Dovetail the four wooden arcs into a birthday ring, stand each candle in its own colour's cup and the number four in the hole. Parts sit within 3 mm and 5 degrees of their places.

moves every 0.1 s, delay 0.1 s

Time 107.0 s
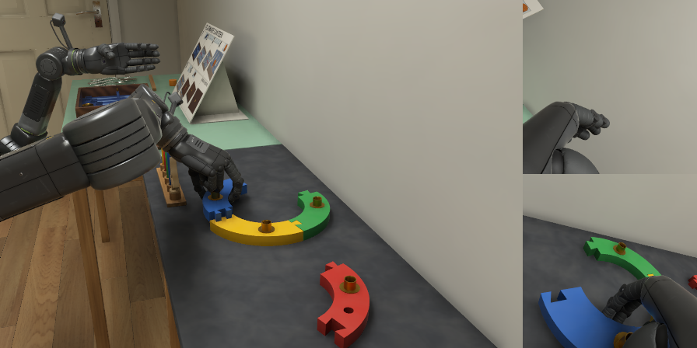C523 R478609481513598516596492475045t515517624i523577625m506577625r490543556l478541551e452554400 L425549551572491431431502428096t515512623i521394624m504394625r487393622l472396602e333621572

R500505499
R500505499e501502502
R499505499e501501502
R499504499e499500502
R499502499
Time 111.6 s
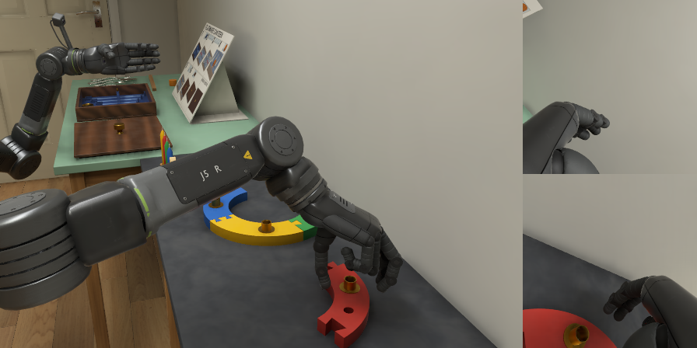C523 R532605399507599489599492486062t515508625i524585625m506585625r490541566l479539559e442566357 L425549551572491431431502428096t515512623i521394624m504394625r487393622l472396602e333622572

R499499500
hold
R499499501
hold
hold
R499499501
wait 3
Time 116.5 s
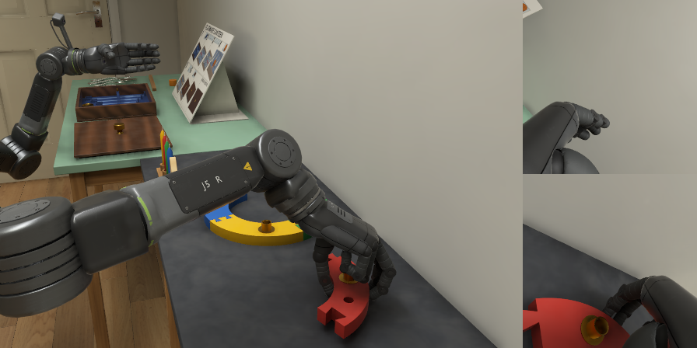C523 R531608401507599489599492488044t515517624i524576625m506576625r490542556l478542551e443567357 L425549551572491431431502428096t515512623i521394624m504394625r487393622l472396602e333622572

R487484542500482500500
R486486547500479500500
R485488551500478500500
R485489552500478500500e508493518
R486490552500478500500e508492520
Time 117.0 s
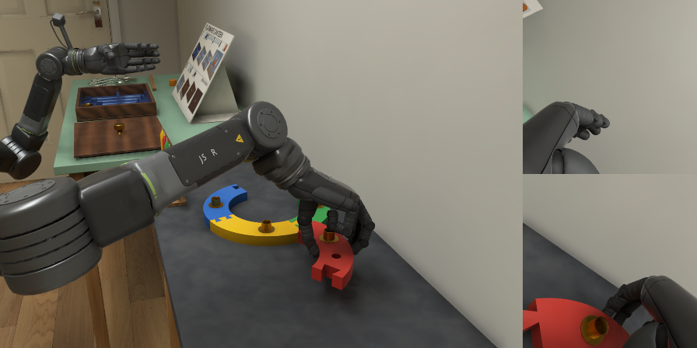C523 R527602420510599491598492517044t515517624i524576625m506576625r490542556l478542551e444564362 L425549551572491431431502428096t515512623i521394624m504394625r487393622l472396602e333622572

R486489551501477500500e509492522
R485490551501477500500e508495521
R485491551501477500500e509495524
R485495551500478500500
R486497551501478500500
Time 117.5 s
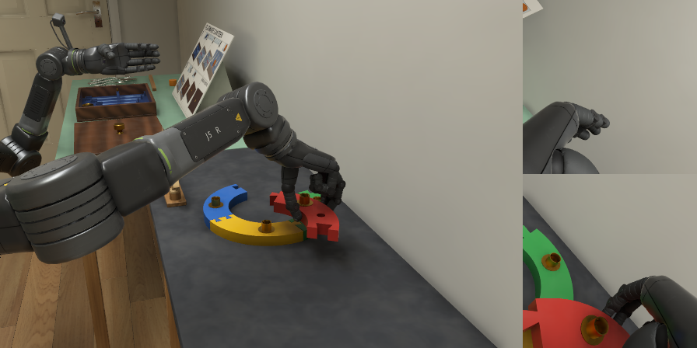C523 R521598445512599495586492551044t515517624i524576625m506576625r490542556l478542551e448561371 L425549551572491431431501428096t515512623i521394624m504394625r487393622l472396602e333622572

R485502551500478501500
R486503550501478500500
R485503551501478500500
R486503551501478500500e509507537
R486503551500478500500e508506542
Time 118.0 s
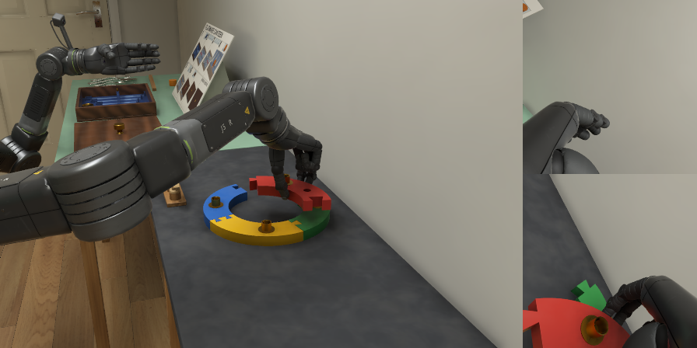C523 R515599470512599500562492578044t515517624i524576625m506576625r490542556l478542551e453563384 L425549551572491431431502428096t515512623i521394624m504394625r487393622l472396602e333622572

R486504550500478500500e506508543
R486505547501479500500e505510542
R488506541501482500500
R491507530501486500500
R493508520500490500500
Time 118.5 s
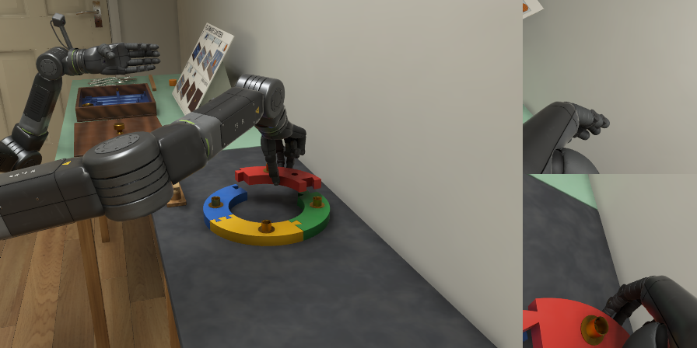C523 R509602493511599504532492595044t515517624i524576625m506576625r490542556l478542551e456566403 L425549551572491431431501428096t515512623i521394624m504394625r487393622l472396602e333622572

R496507509
R498505504
R500502500501500499500
hold
R499499498
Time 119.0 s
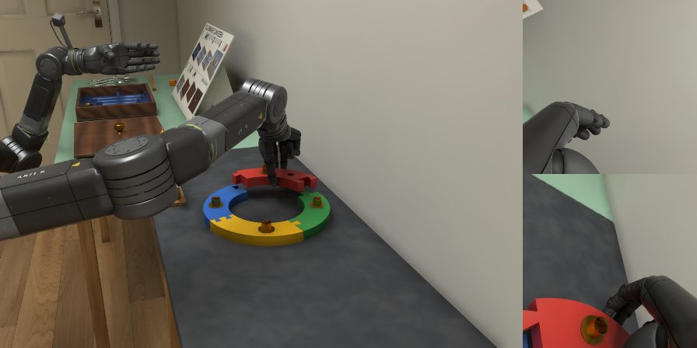C523 R508605499511599505523492597044t515517624i524576625m506576625r490542556l478542551e456569409 L425549551572491431431502428096t515512623i521394624m504394625r487393622l472396602e333622572

hold
hold
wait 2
R499499498
hold
hold
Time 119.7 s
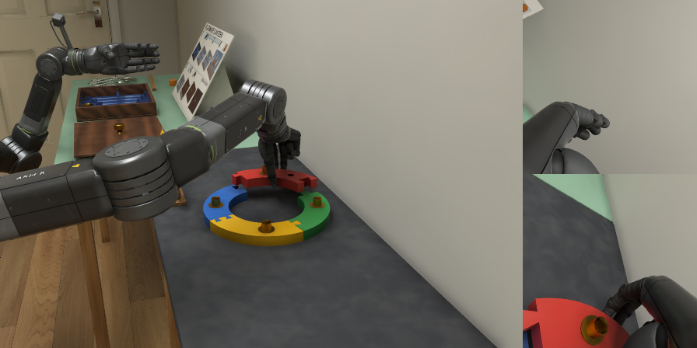C523 R508605499511599506523492597044t515517624i524576625m506576625r490542556l478542551e456569408 L425549551572491431431502428096t515512623i521394624m504394625r487393622l472396602e333622572

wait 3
R499500499500500501500
R500501499
R500502499
R499502499
R499503499
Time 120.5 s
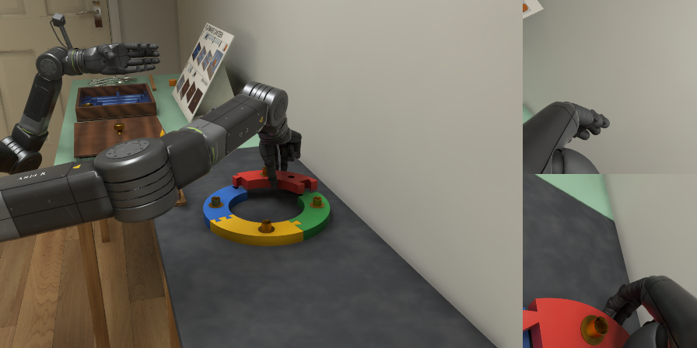C523 R508606499510599506523492597044t515517624i524576625m506576625r490542556l478542551e457570408 L425549551572491431431502428096t515512623i521394624m504394625r487393622l472396602e333622572

R499504499
R499505499
R499505499
R499505499
R499505499
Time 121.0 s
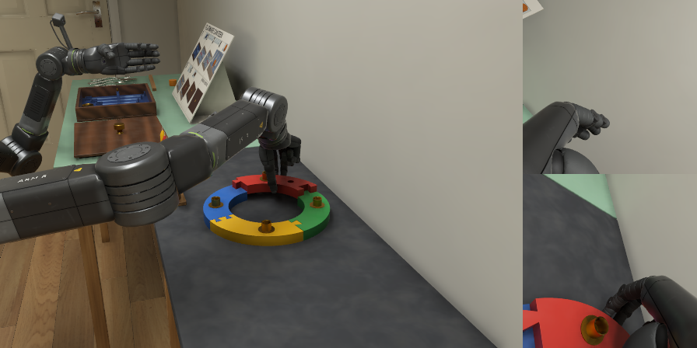C523 R508609499510599506523492597044t515517624i524576625m506576625r490542556l478542551e457571408 L425549551572491431431502428096t515512623i521394624m504394625r487393622l472396602e333622572

R499505499
R499505499
R499505499i498488498m501489497r499501500
R499504499
R500502499
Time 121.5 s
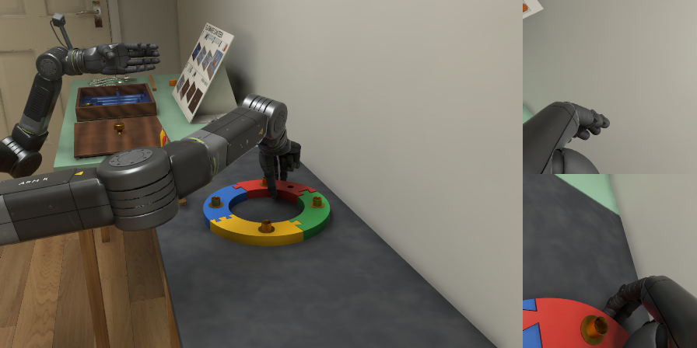C523 R508612499510599506523492597044t515517624i523576625m507576625r490542556l478542551e457572407 L425549551572491431431502428096t515512623i521394624m504394625r487393622l472396602e333622572

hold
hold
R499500499
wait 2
Rt500511498i500494499m500494499
Rt500499500i500499500m500499500
Ri500501500m500501500
Rt500499500i500502500m500502500
Rt500499500i500502500m500502500
Rt500498500i500503500m500503500
Rt500496500i500503500m500503500
Rt500495500m500502500
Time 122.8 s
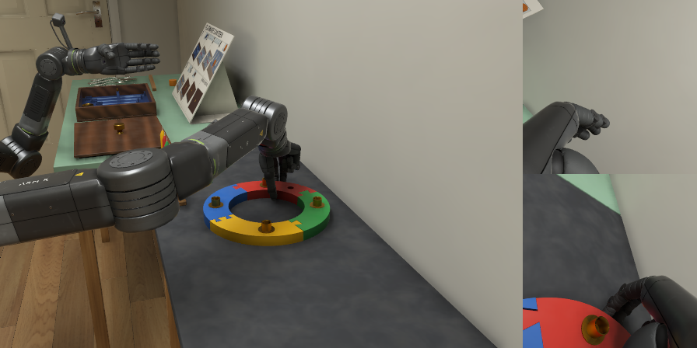C523 R508613499510599506523492597050t515515624i523579625m507580625r489543556l478542551e457573407 L425549551572491431431502428096t515512623i521394624m504394625r487393622l472396602e333622572

hold
Rt501496500
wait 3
R499493499t500494500i500504500m500504500r500499504l500499501
R499487499l501498505
R500477499t500497500m499503500r500498507l501499504e497488505
R499473499t500501500l501499503
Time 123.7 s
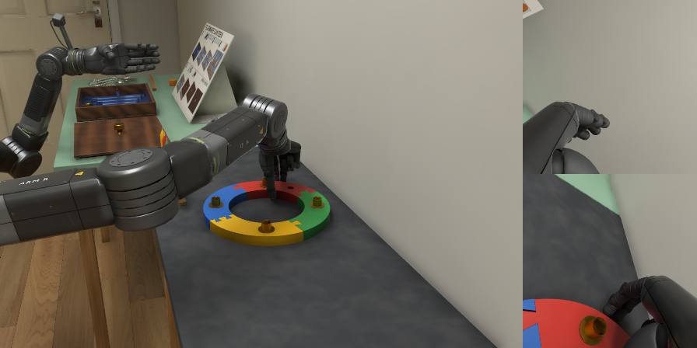C523 R508611499510599506523492597062t515506624i523584625m507584625r490542559l478540552e457572407 L425549551572491431431502428096t515512623i521394624m504394625r487393622l472396602e333622572

R499474499t500502500m499501500r500499504l501498503
R499481499t500502500l501498503
R500490499r500500502
hold
R499498499l500501501
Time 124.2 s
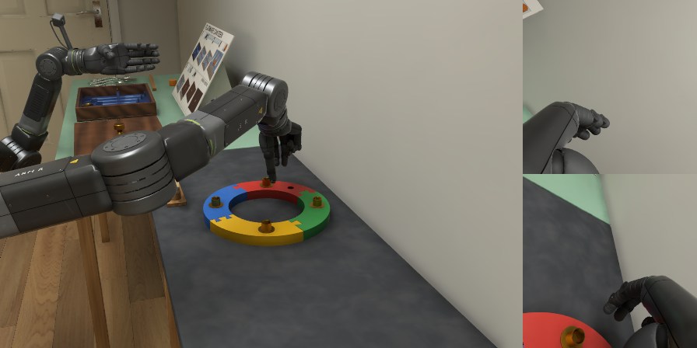C523 R508602499510599506523492597062t515507624i523585625m506585625r490540565l479538558e456567409 L425549551572491431431502428096t515512623i521394624m504394625r487393622l472396602e333622572

hold
hold
Ri500502500m500499500
Rt499496501i498507501m499489498
Rt499489501i495514501m499467480
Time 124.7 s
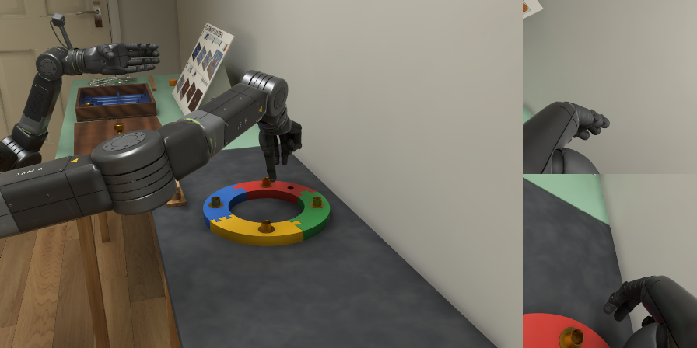C523 R508601499510599506523492597063t515508624i523586625m506585625r490540566l479539559e456567409 L425549551572491431431502428096t515512623i521394624m504394625r487393622l472396602e333622572

Rt500483500i494514500m500461461l500500501
Rt501485498i494513497m501473456
Rm501490470
Rm501499488
Rm500499496
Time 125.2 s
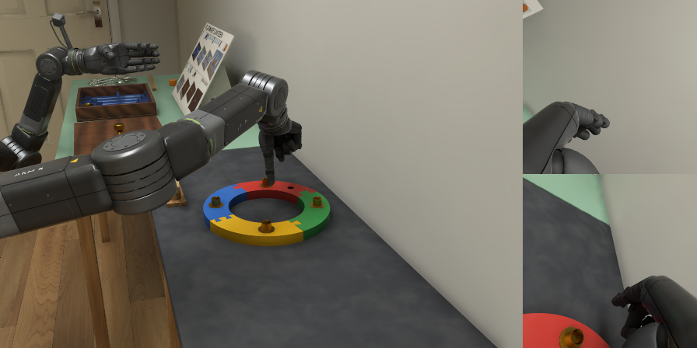C523 R508601499510599506523492597069t515489623i516602625m506544577r490540566l478539559e456567409 L425549551572491431431502428096t515512623i521394624m504394625r487393622l472396602e333622572

Rt500499500
hold
Rt500504501i500499500m500500499
R497498499t500512501i500493500
R495497499501501500500i500489500
R490495498501502500500t499513500
R485493498502503500500t499513500i499491499
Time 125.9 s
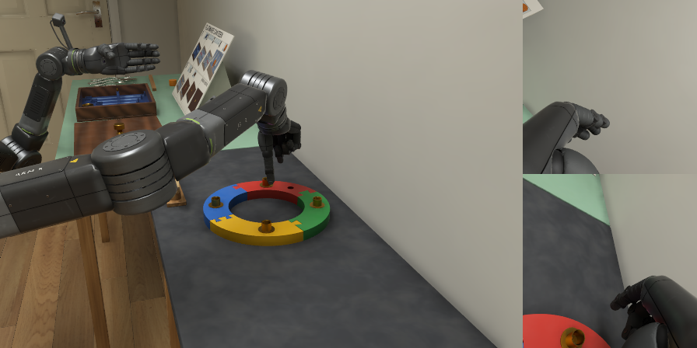C523 R507601499510599506523492597056t515498624i516594626m506543574r490540566l478539560e456567408 L425549551572491431431502428096t515512623i521394624m504394625r487393622l472396602e333622572

R479490497503504500500t500514500i500488500
R474487497503505499500t500513500i499487500
R471486497504506499500t500511500i500487500
R468485498504506500500t500510500i500488500e495484481
R468486498504506500500t500509500i500490500e495485484
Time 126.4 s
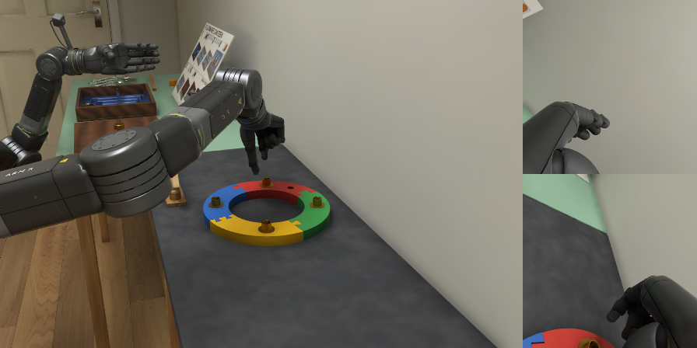C523 R498597499512599509530488595029t515516624i515577625m506543574r490540566l478539560e455563400 L425549551572491431431502428096t515512623i521394624m504394625r487393622l472396602e333622572

R468486498504506500500t500508500i500495500e494484485
R469486497504507500500t500502500i500496500e494486487
R468486497504507500500t500503500i500498500
R468487497504506500500t500502499i500495499
R468489497504506500500t501500500i500499500
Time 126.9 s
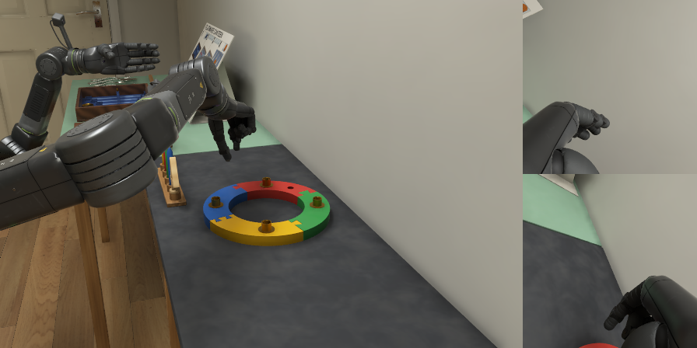C523 R483591498514598515540481590015t515525624i515567625m506543574r490540566l478539560e452556392 L425549551572491431431502428096t515512623i521394624m504394625r487393622l472396602e333622572

R468491497504506500500t500503499i500497499
R467491498504507500500t501508498i501492498m500500498r500500498l501501498
R467491498504507500500t500499500i500501500m500501500r500500501l501500500
R467491497504507500500t500502500i500498500m500500499r501500500
R467492497504506500500t499496501i499506501m500500501r500500501l500500501e494488499
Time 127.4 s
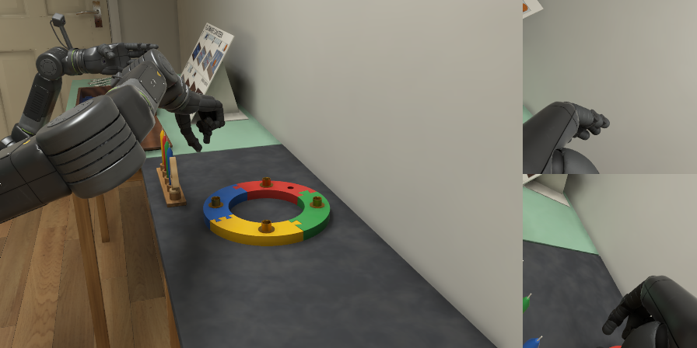C523 R468586498516597520549475583006t516531623i516561624m506543573r490540565l479539558e449551389 L425549551572491431431502428096t515512623i521394624m504394625r487393622l472396602e333622572

R467493497504506500500t500498501e493486501
R471493498504506500500
R475494498503505500500
R482495498502503500500
R488496499501502500500
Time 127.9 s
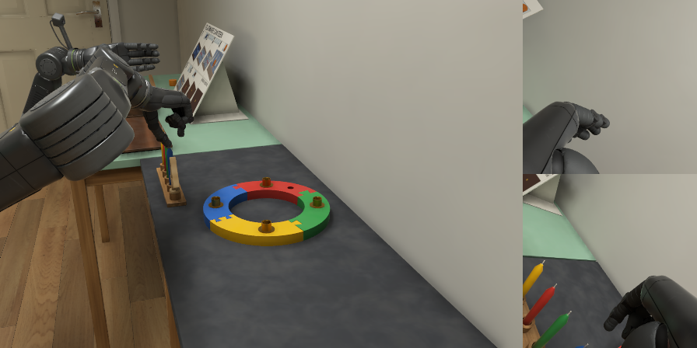C523 R454583498519595524557469576013t515527624i515566625m506544574r490540566l479539559e447545389 L425549551572491431431502428096t515512623i521394624m504394625r487393622l472396602e333622572

R493497499
hold
hold
hold
R500503499
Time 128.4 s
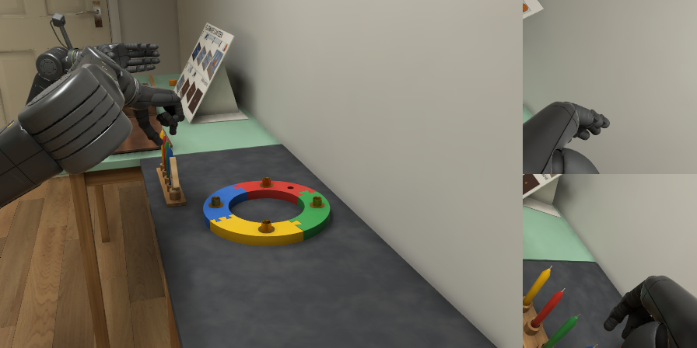C523 R451582498519595525559469575013t515527624i515566625m506544574r490540566l479539559e446544390 L425549551572491431431502428096t515512623i521394624m504394625r487393622l472396602e333622572

R501508499
R501515499501500500500
R501518500
R500521500
R500520499t500503500i500499500e504507503
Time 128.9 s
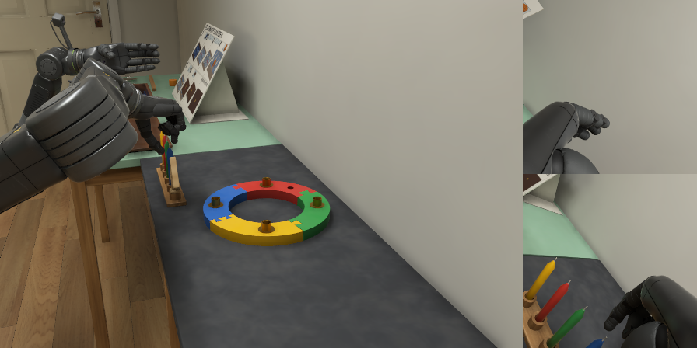C523 R451588498519595525559468575013t515527624i515566625m506544574r490540566l479539559e447546390 L425549551572491431431502428096t515512623i521394624m504394625r487393622l472396602e333622572

R500516499
R500511499t500507498i500495499m500500498r500500499l500500499
R499507499t500501500i500498500m500500501r500500501l501500500
Rt500503500i500498500m499500500r501500500
Rt500498501i500501501m500500501r500500501l500500501
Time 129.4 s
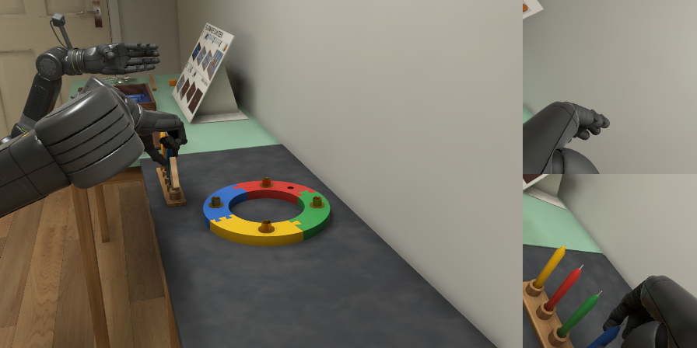C523 R451595498519595525558468575007t515532624i515563625m506543574r490540566l479539559e449549391 L425549551572491431431502428096t515512623i521394624m504394625r487393622l472396602e333622572

Rt500501500i500499500
Rt501506499i501494499m500500498r500500498l500500498
Rt500504500i500496500m500500501r500499500l501500500
Rt500503500m500500501r500499500
Rt499499500i499501500r500500501l500500501
Rt500503499i500496499m500500498r500501498l500500499
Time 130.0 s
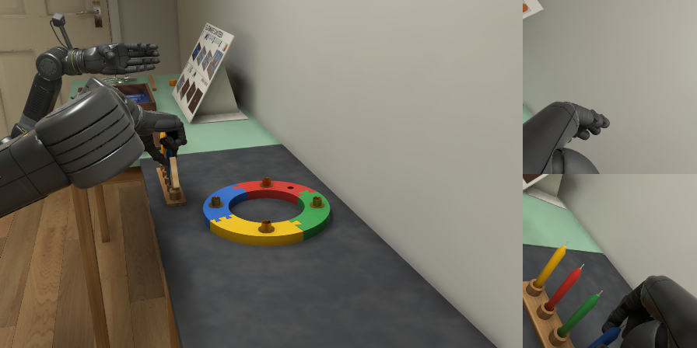C523 R451595498519595525558468575002t515535624i516561625m506543574r490540566l479539559e449549391 L425549551572491431431502428096t515512623i521394624m504394625r487393622l472396602e333622572

Rt500502499i500498499m500500497r500500497l500500497
R500498499498500501500t500503499i500497499m500500497r500500497
R501497500496500502500m500500497r500500497l500500498
R501495501495500503500m500500497r500501498l500501498
R501493502495500504500m500500497
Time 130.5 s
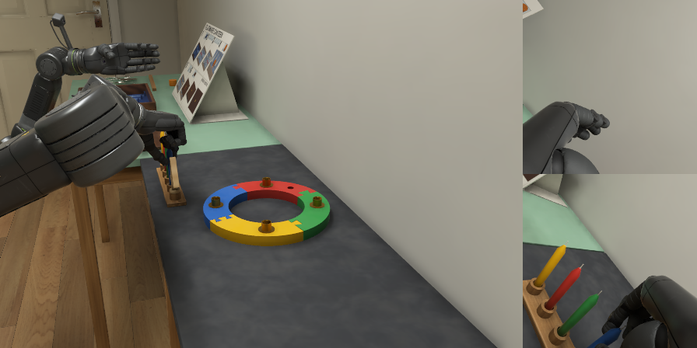C523 R451595498518596523559471575002t515535624i516560625m506544571r490540563l479539557e449548391 L425549551572491431431502428096t515512623i521394624m504394625r487393622l472396602e333622572

R500488501496500503500r500501499
R500485500
R499486499
R499490499t500504499m500500499r500500499l500500499
R499494499i500497499
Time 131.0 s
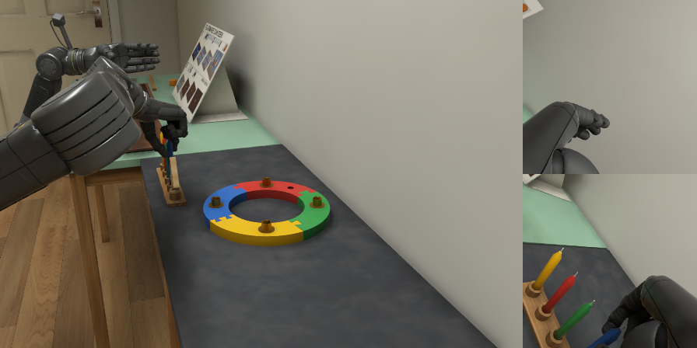C523 R452590499514597518560477577002t515535624i516560625m506544568r490541561l479540555e448546393 L425549551572491431431502428096t515512623i521394624m504394625r487393622l472396602e333622572

hold
Rt501504499m500500499
Rr500501499
hold
R503498498m500500499l500501499
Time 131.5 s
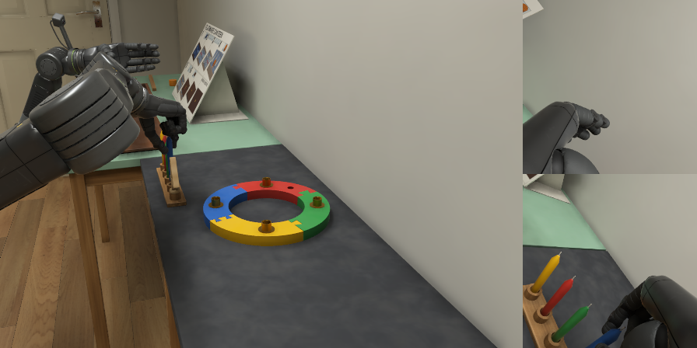C523 R451589499514597518560477577001t515535624i516560625m507544567r490541560l478540554e447545393 L425549551572491431431502428096t515512623i521394624m504394625r487393622l472396602e333622572

R508498496500501500500i500496499
R518496493t500505499r500500499
R529495489500502500500m500500499e501505489
R538493483500503501500e501507482
R542492475500503501500i501496499l501500499e500509476
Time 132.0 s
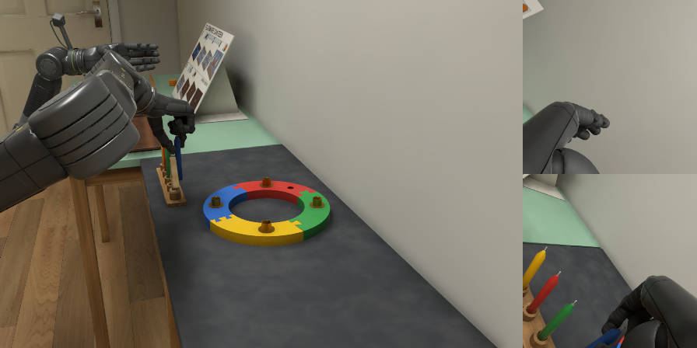C523 R458588497514597518561477576001t515536624i516559625m507544566r490542559l478541553e448547390 L425549551572491431431502428096t515512623i521394624m504394625r487393622l472396602e333622572

R540492466500504501500t501506499i501495499r499501499e499511470
R533493459500504500500m500501499e497512467
R523494460500503500500t501506498e495511467
R515498466499502500500t501507498i501493498r500500499
R509501477m500500499l500500499
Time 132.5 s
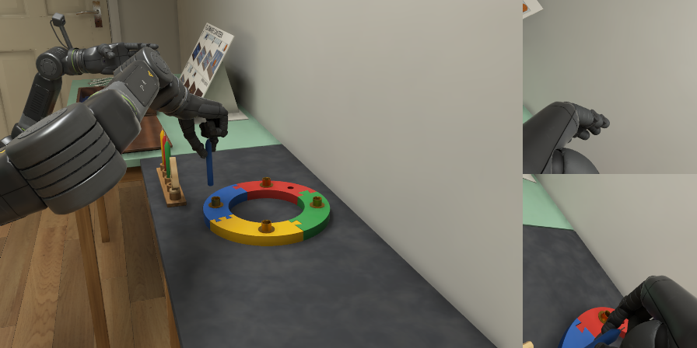C523 R474585481514598517566478572001t515536624i516560625m507545565r490543558l479541553e446551376 L425549551572491431431502428096t515512623i521394624m504394625r487393622l472396602e333622572

R505502487
R501502494
Rt501508498m500500499r500501499
hold
hold
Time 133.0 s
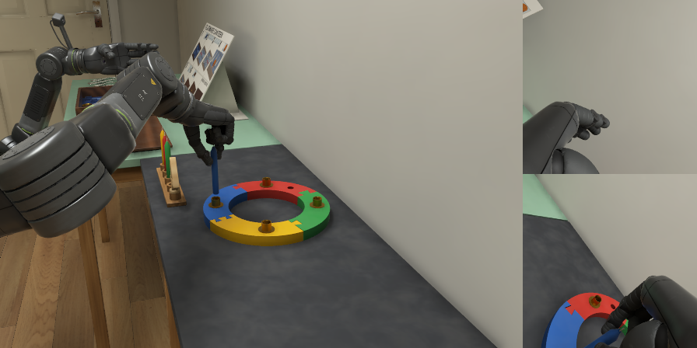C523 R477586475514598516566479572001t515536624i516559625m507545564r490542557l478541552e445554371 L425549551572491431431502428096t515512623i521394624m504394625r487393622l472396602e333622572

hold
R499500500
R500502500499500501500
R500504501498500501500
R500505500498500501500
R499505500
